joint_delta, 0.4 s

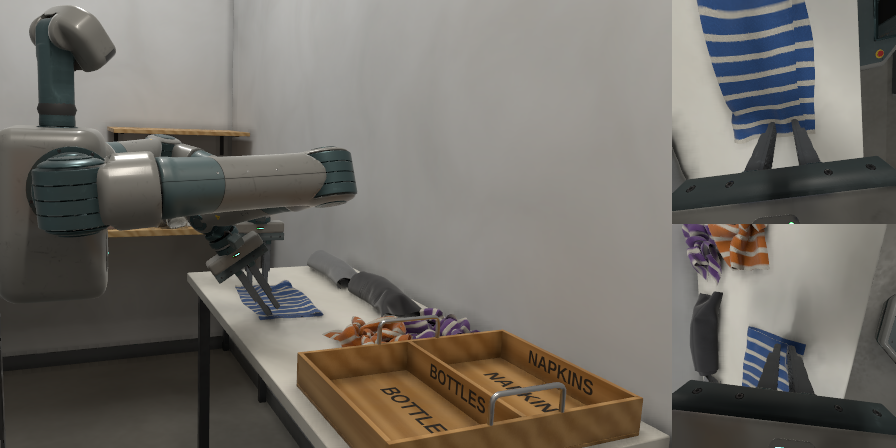R joints 95 -2 -108 123 -122 95 41, 486 77 25, 55 -4 -83, -83 5 -55, 14. L joints 96 58 -106 116 88 -79 -36, 529 328 14, 0 0 -100, -100 6 0, 29. Torso joints 604. Base. Camera 47 -1274 445, 40 90 -16, 92 -40 4

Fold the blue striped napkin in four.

R512491517519519521517504 L500508500514497499507506 B500500500
